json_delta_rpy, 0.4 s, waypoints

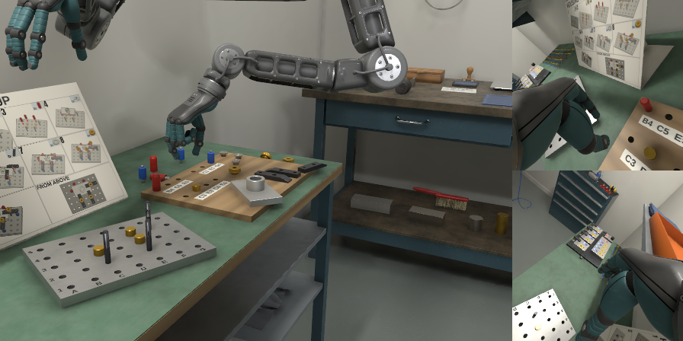R 635 -47 371, 0 0 -100, 100 0 0, 96, tips 15 -12 123, 21 106 124, 4 106 125, -13 107 122. L 311 -3 130, -1 1 -100, -83 55 1, 19, tips 15 -23 124, 15 -71 125, 7 -44 74, -10 -40 66. Base. Camera 1303 565 471, -88 -35 -32, -38 93 1

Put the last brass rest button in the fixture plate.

{"right": {"position": {"x": -0.1, "y": -0.3, "z": -0.2}}, "left": {"position": {"x": -62.0, "y": -6.9, "z": -49.5}, "rotation": {"roll": 0.4, "pitch": -0.1, "yaw": 13.2}, "thumb": {"thumb_x": 0.1, "thumb_y": 0.2, "thumb_z": 0.0}, "index": {"index_x": -0.2, "index_y": 0.1, "index_z": 0.0}, "middle": {"middle_x": -0.1, "middle_y": -0.2, "middle_z": 0.1}, "ring": {"ring_x": 0.0, "ring_y": 0.0, "ring_z": -0.5}}}
